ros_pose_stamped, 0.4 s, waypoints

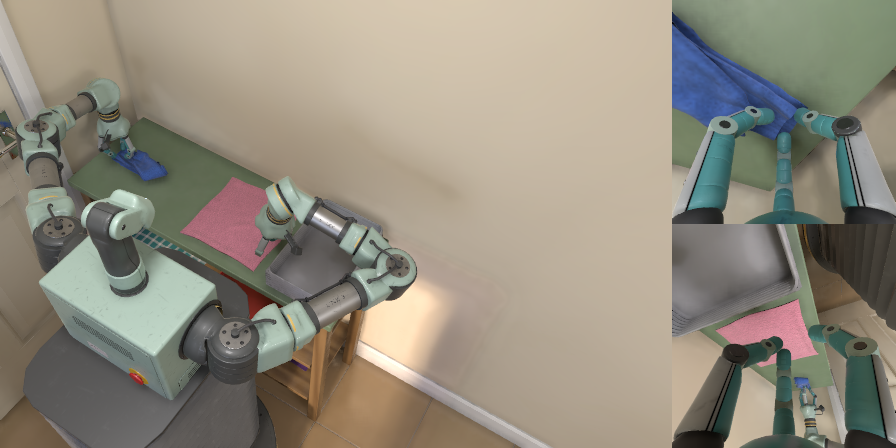R 404 -39 166, 10 29 -95, -62 76 17, 24, tips 0 -10 147, 34 20 147, -9 5 146. L 512 587 17, 0 0 -100, -87 50 0, 28, tips 0 22 147, 19 -11 146, -19 -11 147. Base. Camera -315 -561 1388, 55 26 -79, 51 -86 7
right_pose: {position: {x: 0.4038, y: -0.0388, z: 0.1664}, orientation: {x: -0.320, y: 0.934, z: 0.122, w: 0.097}}
right_gripper: {position: 0.0238}
right_thumb: {thumb_x: 0.0000, thumb_y: -0.0103, thumb_z: 0.1468}
right_index: {index_x: 0.0343, index_y: 0.0199, index_z: 0.1471}
right_middle: {middle_x: -0.0085, middle_y: 0.0047, middle_z: 0.1464}
left_pose: {position: {x: 0.5117, y: 0.5867, z: 0.0167}, orientation: {x: -0.501, y: 0.865, z: 0.001, w: 0.002}}
left_gripper: {position: 0.0275}
left_thumb: {thumb_x: 0.0000, thumb_y: 0.0221, thumb_z: 0.1469}
left_index: {index_x: 0.0186, index_y: -0.0106, index_z: 0.1460}
left_middle: {middle_x: -0.0190, middle_y: -0.0107, middle_z: 0.1466}
base: {forward: 0.0000, left: 0.0000, turn_left: 0.000}

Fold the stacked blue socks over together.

right_pose: {position: {x: 0.4043, y: -0.0383, z: 0.1661}, orientation: {x: -0.320, y: 0.934, z: 0.122, w: 0.097}}
right_gripper: {position: 0.0232}
right_thumb: {thumb_x: 0.0000, thumb_y: -0.0105, thumb_z: 0.1468}
right_index: {index_x: 0.0340, index_y: 0.0196, index_z: 0.1470}
right_middle: {middle_x: -0.0087, middle_y: 0.0048, middle_z: 0.1466}
left_pose: {position: {x: 0.5119, y: 0.5862, z: 0.0126}, orientation: {x: -0.501, y: 0.865, z: 0.002, w: 0.001}}
left_gripper: {position: 0.0180}
left_thumb: {thumb_x: 0.0000, thumb_y: 0.0160, thumb_z: 0.1468}
left_index: {index_x: 0.0157, index_y: -0.0087, index_z: 0.1469}
left_middle: {middle_x: -0.0140, middle_y: -0.0087, middle_z: 0.1466}
base: {forward: 0.0000, left: 0.0001, turn_left: 0.000}
